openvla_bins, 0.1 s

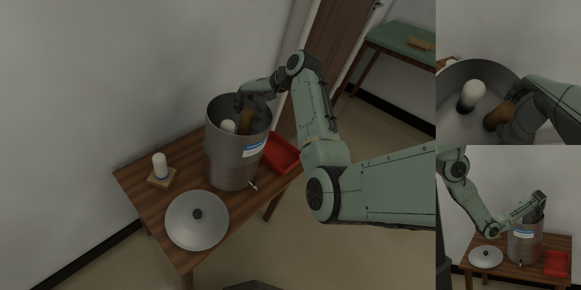R 107 -110 810, -8 67 74, -66 -59 47, 55, tips 20 19 149, 31 93 150, 8 94 150, -13 48 80. Base. Camera 1434, 7 -66 -74

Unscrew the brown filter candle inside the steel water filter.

128 128 128 127 138 139 94 128 131 128 128 127 128 128 125 128 128 128 128 128 128 128
